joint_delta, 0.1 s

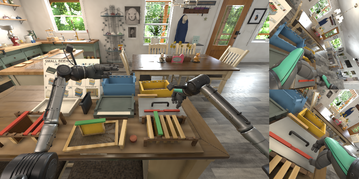R joints 45 38 -32 95 35 -81 27, 585 -239 1022, 0 -2 -100, 100 1 0, 28, tips 15 26 124, 24 68 125, 6 68 125, -10 40 66, -21 39 60. L joints 44 12 0 84 70 -70 60, 623 98 1224, 1 -100 0, -95 -1 31, 29, tips 15 -25 124, 24 -69 125, 6 -69 125, -10 -40 66, -21 -39 60. Torso joints 342. Base. Head 0 30. Camera 108 0 1421, 85 0 -53, 0 -100 0

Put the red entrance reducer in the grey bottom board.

R488499499494497517497501t500500500i500500500m500500499r500500500l500500500 L500500500500500500500499t500500500i500500500m500500500r500500500l501500500 B500500500
